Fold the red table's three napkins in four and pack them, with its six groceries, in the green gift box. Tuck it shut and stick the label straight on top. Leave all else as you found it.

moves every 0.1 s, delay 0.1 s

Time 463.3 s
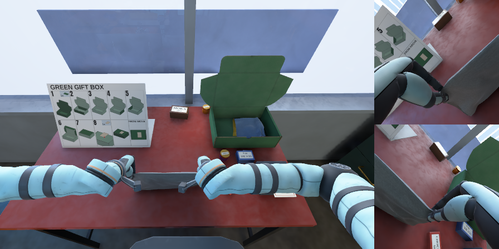C548 R513638316500600500499500600000t512537605i513549606m505538553e588597290 L452638317500600500501500400000t512471605i514459605m505462553e381578275 E500545

R500505512 L500505512e504498507
R500504514499500500500 L500504514499500500500e504496508
R501503515497500500500 L500504515497500500500
R501503516497500500500 L500503516496500500500
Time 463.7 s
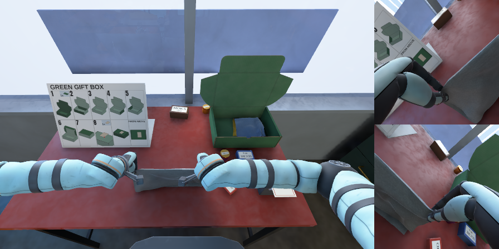C548 R512641321500600499500501600000t512537605i513549606m505538553e587596291 L452641322500600499501499400000t512471605i514459605m505462553e383578277 E500545

R500505516497500500500 L501504517496500500500
R500506516496500501500 L501505517496500500500
R501507517495500501500e497493507 L500507516495500500500
R501509516494500500500 L501509516495500500500
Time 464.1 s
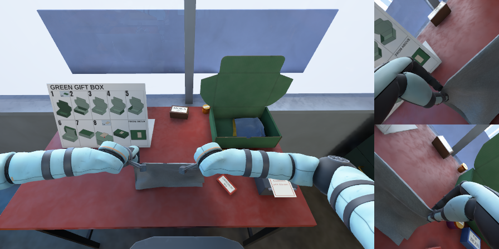C548 R512645329500600492500508600000t512537605i513549606m505538553e586594293 L452644330500600492501492400000t512471605i514459605m505462553e386577281 E500545

R501510516494500500500 L501510516495500500500
R500510515495500500500 L500511515494500500500
R500511515495500500500 L500511515494500500500
R500511515495500500500 L501510515495500500500
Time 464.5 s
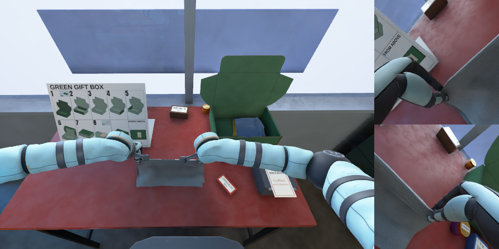C548 R512650336500598483500517598000t512537605i513549606m505538553e583592295 L452650337500598483501483402000t512471605i514459605m505462553e390578285 E500545

R500511514495500500500 L500511514495500500500
R501512514494500500500 L500512514495500500500
R501512514494500501500 L501512514495500500500
R500511514495500501500 L501511514495500500500
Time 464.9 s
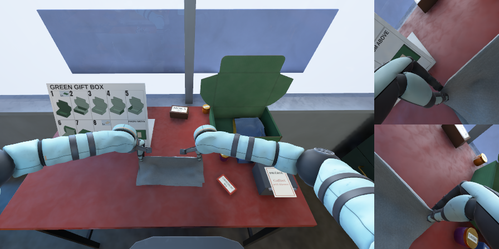C548 R512656342500596473500527596000t512537605i513549606m505538553e578592297 L452655344500597474501474403000t512471605i514459605m505462553e395580289 E500545

R500511514496500500500 L500511514495500500500
R501512514495500500500 L500511514495500500500
R501512513495500500500 L500511514495500500500
R500509511497500500500 L501509511496500500500
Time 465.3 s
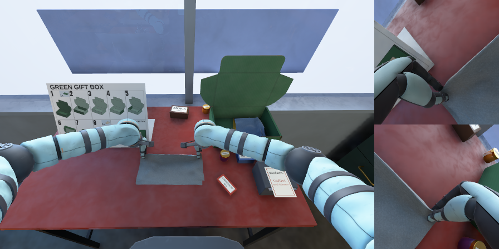C548 R512661349500594465499535594000t512537605i513549606m505538553e572592298 L452661350501594466501466406000t512471605i514459605m505462553e402582293 E500545

R500505507498500500500 L501506507498500500500
R501502503 L501502503
hold
hold
